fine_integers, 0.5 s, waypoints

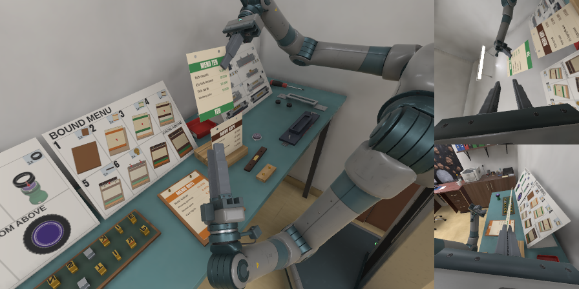R 578 197 1200, -6 83 -56, 96 -11 -26, 0. L 412 440 1092, 60 -59 54, 61 -9 -79, 35. Base. Camera 124 747 1454, 53 -57 -63, -77 -64 -5
57775,19728,120008,-17729,-13778,-6629,29,41214,44005,109237,-2435,11494,-17875,3478,0,0,0

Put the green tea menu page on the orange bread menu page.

53603,27720,120164,-17241,-8948,-3033,0,41220,44001,109156,-2431,11505,-17873,3478,1,0,0
